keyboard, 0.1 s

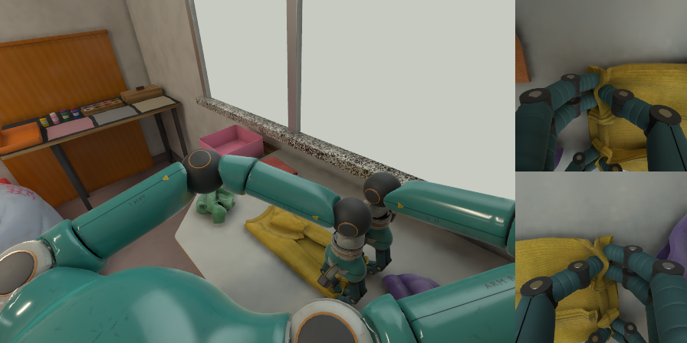R 228 580 413, 0 100 -1, 63 -1 -78, 0, tips 0 -6 141, 12 10 144, -12 10 144. L 146 580 339, 1 100 -2, -64 2 77, 0, tips 0 6 141, 12 -9 144, -12 -9 144. Base. Camera 598, -4 56 83, 100 8 0

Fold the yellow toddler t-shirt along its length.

R> a1 w1 L> a1 w1 index 0 1 -1
